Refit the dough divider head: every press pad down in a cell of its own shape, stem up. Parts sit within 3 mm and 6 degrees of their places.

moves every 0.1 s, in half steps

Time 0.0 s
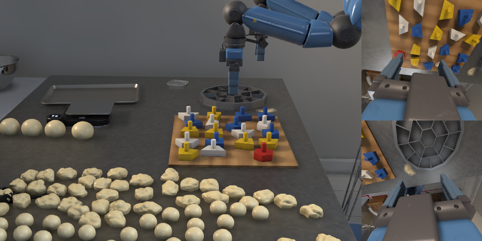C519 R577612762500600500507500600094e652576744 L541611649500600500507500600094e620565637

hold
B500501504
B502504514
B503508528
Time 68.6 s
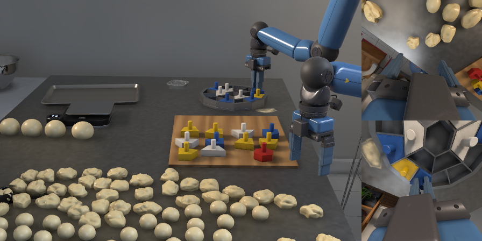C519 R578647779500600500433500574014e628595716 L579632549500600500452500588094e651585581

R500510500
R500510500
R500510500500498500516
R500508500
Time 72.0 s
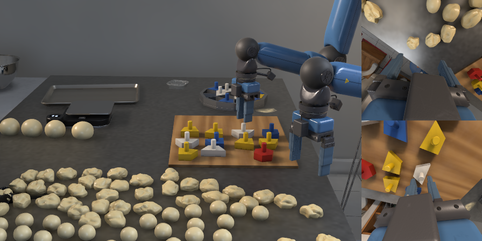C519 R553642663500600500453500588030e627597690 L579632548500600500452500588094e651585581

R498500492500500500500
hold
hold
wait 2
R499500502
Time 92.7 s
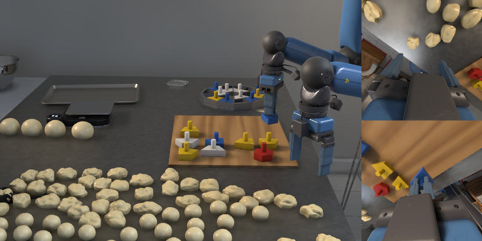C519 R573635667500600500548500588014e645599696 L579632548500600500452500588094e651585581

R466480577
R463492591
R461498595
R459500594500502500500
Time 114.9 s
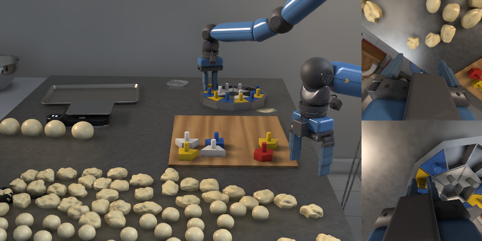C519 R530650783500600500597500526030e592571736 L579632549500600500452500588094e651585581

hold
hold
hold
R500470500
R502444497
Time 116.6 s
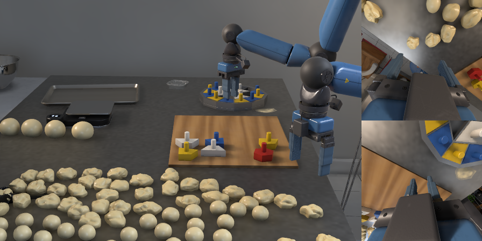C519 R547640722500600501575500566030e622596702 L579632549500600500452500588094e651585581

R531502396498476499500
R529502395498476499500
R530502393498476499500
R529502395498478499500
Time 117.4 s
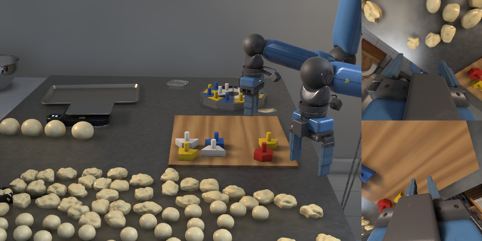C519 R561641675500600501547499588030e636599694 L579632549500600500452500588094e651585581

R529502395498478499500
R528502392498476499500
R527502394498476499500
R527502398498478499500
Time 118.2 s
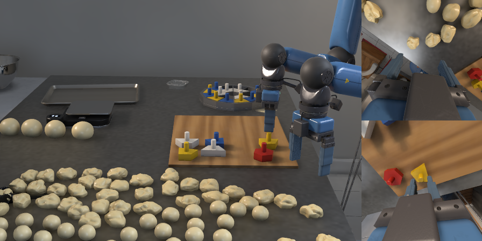C519 R570642642500600500523500597030e634598688 L579632548500600500452500588094e651585581

R501500498500500500500
R500500500
R498502499
R497516496
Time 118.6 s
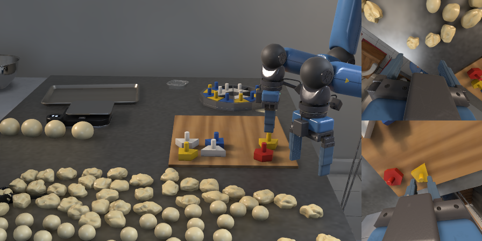C519 R570643641500600500523500597030e633598688 L579632549500600500452500588094e651585581

R498530495
R500532496
R501526498500500500477
R500516500
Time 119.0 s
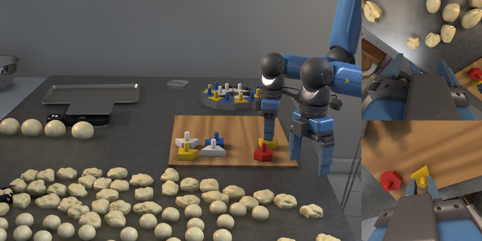C519 R570649641500600500523500597030e634598688 L579632549500600500452500588094e651585581

R500508500
hold
hold
hold
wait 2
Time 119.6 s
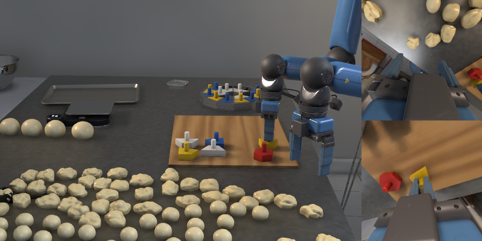C519 R570650641500600500523500597014e634598688 L579632549500600500452500588094e651585581

R502472501
R501444503
R500434512500502500500
R501436528500504500500
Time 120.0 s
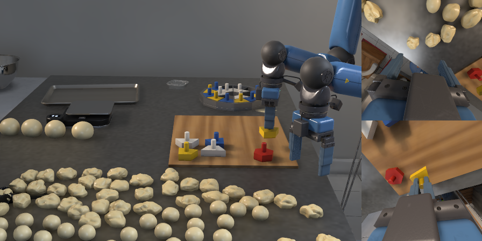C519 R570638642500600500524500597014e633598688 L579632548500600500452500588094e651585581

R500456562500508500500
R503480593501512498500
R504494608501516498500
R502498611500516500500
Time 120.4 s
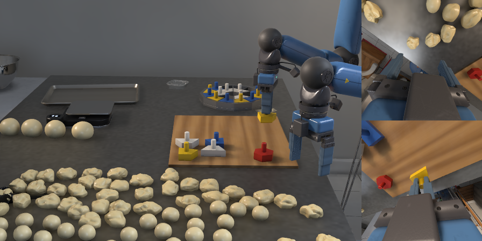C519 R570634663500600499534501594014e639599693 L579632549500600500452500588094e651585581

R504500612502516501500
R504502612502516501500
R502502611503516499500
R502502611503516499500
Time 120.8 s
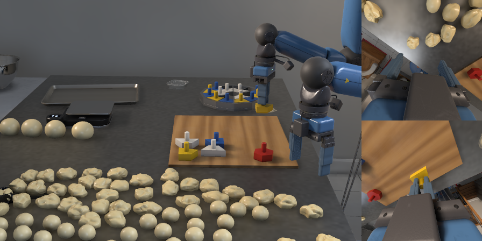C519 R571634687500600499545500589014e646599696 L579632549500600500452500588094e651585581

R502500611502516501500
R504500612502516501500
R503502614503516499500
R501502613503516499500
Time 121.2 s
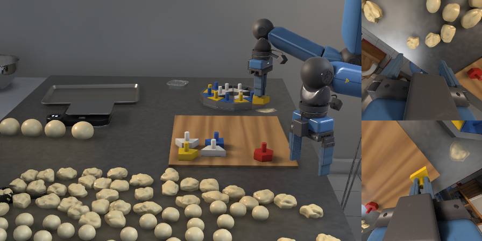C519 R571634712500600499555500583014e646599695 L579632549500600500452500588094e651585581

R502500611501516498500
R502500611500516500500
R503502614502516501500
R503500614503516499500
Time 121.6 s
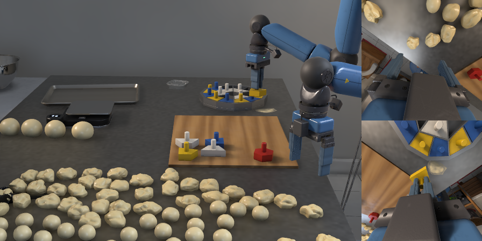C519 R572634736500600499565501576014e639599698 L579632549500600500452500588094e651585581

R501500613503514499500
R501500613503514499500
R501500613503516499500
R500500615502516501500
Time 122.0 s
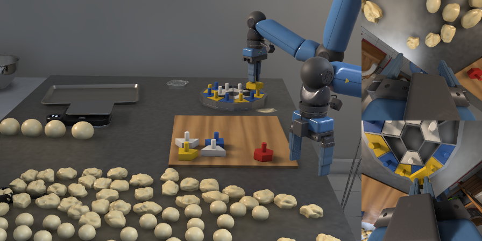C519 R572634761500600500574500568014e630597708 L579632549500600500452500588094e651585581

R503500614500516500500
R502500611500516500500
R500500606503516499500
R502500595503514499500
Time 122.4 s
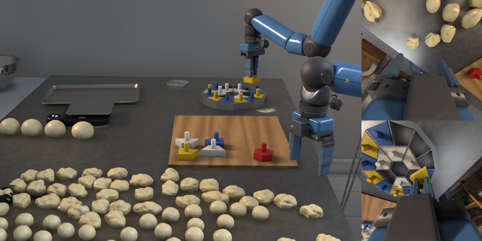C519 R573634785500600500581500558014e622593722 L579632549500600500452500588094e651585581

R501510564502508501500
R499524534502504501500
R499538513
R500544504
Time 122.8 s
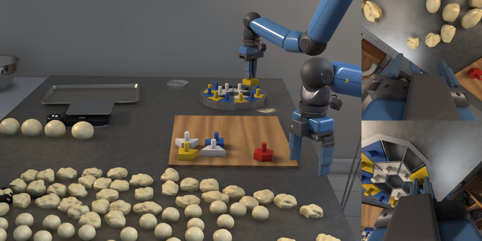C519 R573641792500600500583500556014e620590728 L579632549500600500452500588094e651585581

R500532500500500500500
R501514498
hold
hold
R500498500
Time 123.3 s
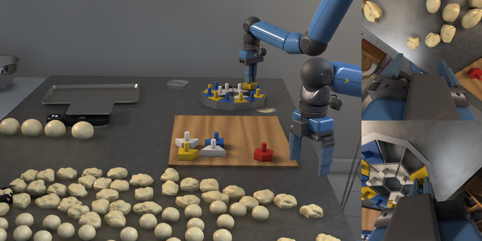C519 R573644792500600500583500556014e621590728 L579632549500600500452500588094e651585581

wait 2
R501500498
R502502497
R502506497
R503510499
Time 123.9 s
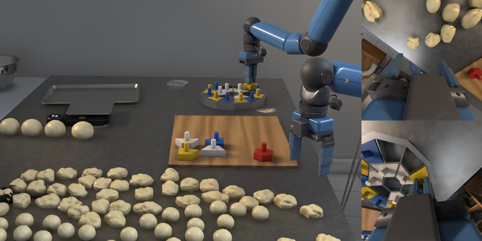C519 R573644791500600500583500556014e621590727 L579632549500600500452500588094e651585581

R502510501
R500510500
R500510500
R500510500
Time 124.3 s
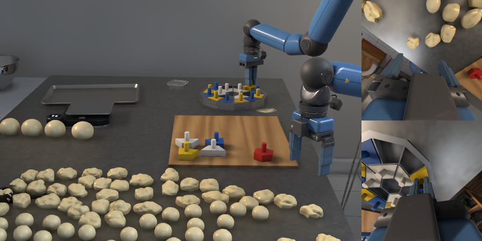C519 R573647791500600500583500556014e621590727 L579632549500600500452500588094e651585581

R500510500
R500510500
R500508500500500500516
R500506500
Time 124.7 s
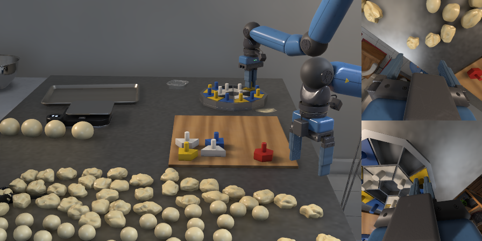C519 R573649791500600500583500556014e621590727 L579632549500600500452500588094e651585581

hold
hold
hold
hold
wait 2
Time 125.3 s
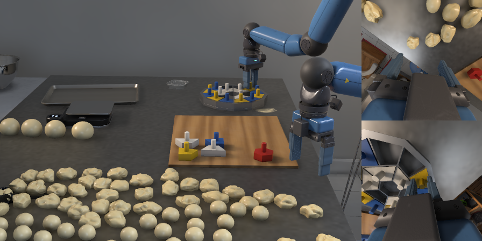C519 R573650791500600500583500556030e621590727 L579632549500600500452500588094e651585581

R501470498
R500444496
R492452473500498500500
R485472446500494500500
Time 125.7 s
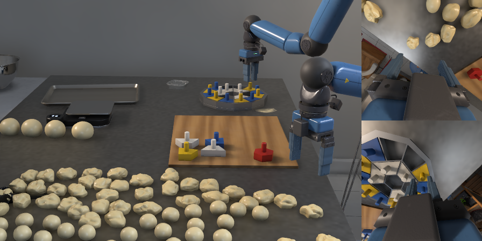C519 R572641789500600500583500556030e621591726 L579632549500600500452500588094e651585581

R476488420500490500500
R471498404500488500500
R471502397500488500500
R471502397498488499500
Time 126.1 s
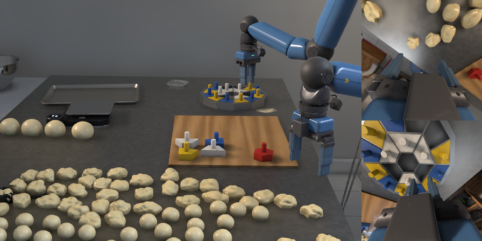C519 R566640769500600501578499563030e624595715 L579632549500600500452500588094e651585581

R468502397498488499500
R468502397499488502500
R471502397499488502500
R471500397498488499500
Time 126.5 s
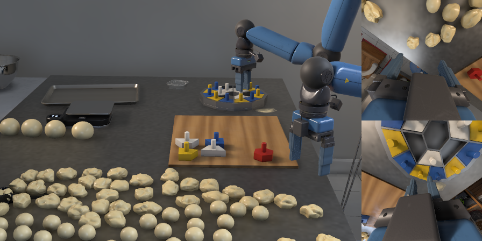C519 R560640746500600501571499570030e627597706 L579632549500600500452500588094e651585581

R468500397498488499500
R468502397499488502500
R470502398499490502500
R468502397497490501500
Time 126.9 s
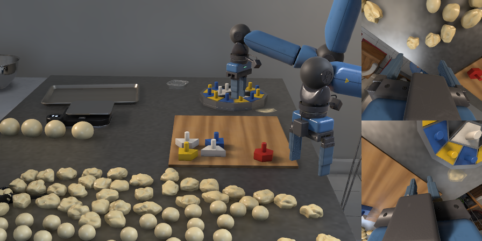C519 R553641723500600501565499576030e628598701 L579632549500600500452500588094e651585581

R468500397497488501500
R468500397500488500500
R468502397500488500500
R468502397497488501500
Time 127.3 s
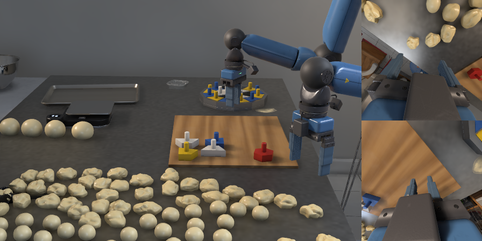C519 R546641700500600501558499582030e624597697 L579632549500600500452500588094e651585581

R468500397497488501500
R469500396500488500500
R468500397500488500500
R468500397497488501500
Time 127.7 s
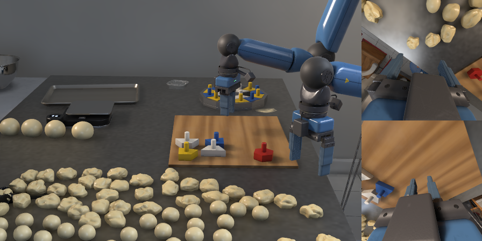C519 R539641676500600501550499587030e617595691 L579632549500600500452500588094e651585581

R468500397497488501500
R468500397499488502500
R468500397499488502500
R471500401498490499500
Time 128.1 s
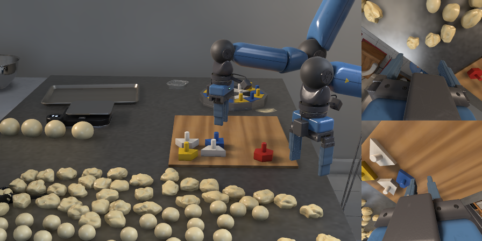C519 R532642653500600501542500591030e607590682 L579632549500600500452500588094e651585581

R477500423498492499500
R485500448499494502500
R493500476
R498498495
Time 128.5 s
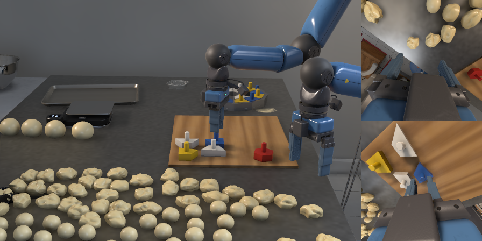C519 R529642641500600501538500593030e601586675 L579632548500600500452500588094e651585581

hold
hold
R497516501
R496532500
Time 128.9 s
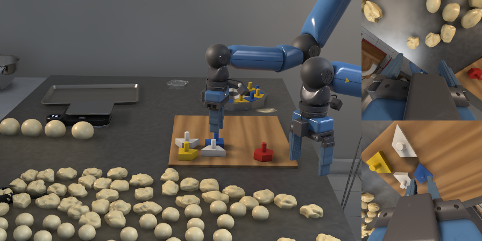C519 R528643641500600500538500593030e601585675 L579632549500600500452500588094e651585581

R497534501498500499500
R499526502498500499477
R502516501
R500508500
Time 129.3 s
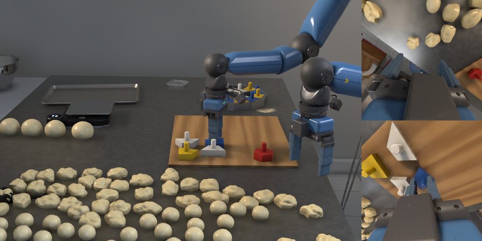C519 R528649641500600499538500593023e600585675 L579632549500600500452500588094e651585581

hold
hold
hold
hold
hold
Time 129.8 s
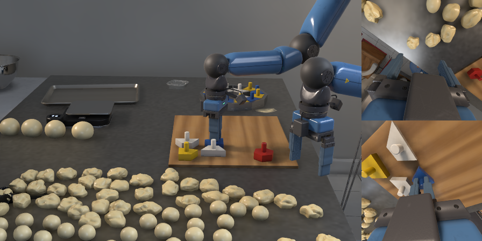C519 R528650641500600499538500593014e600585675 L579632549500600500452500588094e651585581

R502472501
R502444501
R501434510
R506438526500502500500
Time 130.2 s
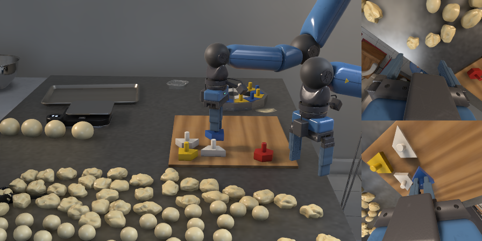C519 R528640642500600499538501593014e601586676 L579632549500600500452500588094e651585581

R512456560500506500500
R521478590501510498500
R524494605501512498500
R524500609500512500500
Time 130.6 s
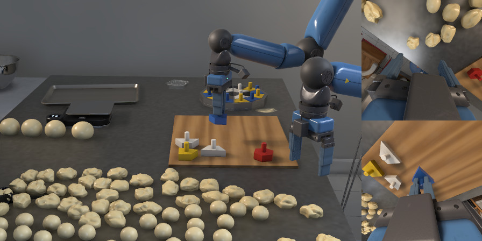C519 R532634659500600499544501590014e607590684 L579632549500600500452500588094e651585581

R525500608502510501500
R524500605503510499500
R523500607501512498500
R523500607500512500500
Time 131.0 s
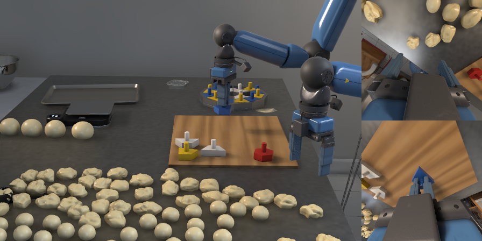C519 R537634683500600499551501586014e614594693 L579632549500600500452500588094e651585581

R523500607502510501500
R523500607503510499500
R523500607501512498500
R524500605500512500500
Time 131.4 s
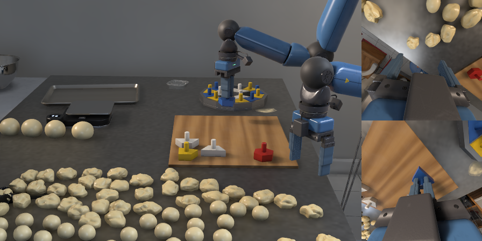C519 R542634707500600499558500581014e619596699 L579632549500600500452500588094e651585581

R524498605502510501500
R523498607503510499500
R522500608501512498500
R522500608500512500500
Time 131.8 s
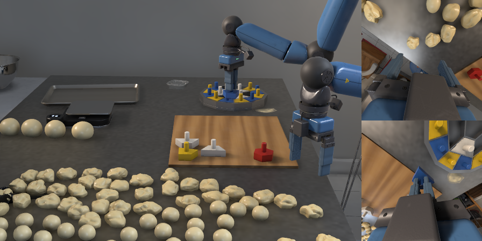C519 R548634731501600499565500576014e620595705 L579632549500600500452500588094e651585581

R523500607502512501500
R523498607502510501500
R523498607502510501500
R524498605501512498500
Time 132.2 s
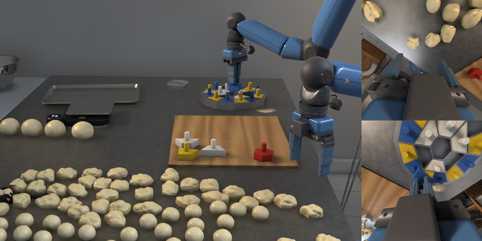C519 R553634755500600499571501570014e618594713 L579632549500600500452500588094e651585581

R523498607501512498500
R522500608502510501500
R523500607502510501500
R522498604502512501500
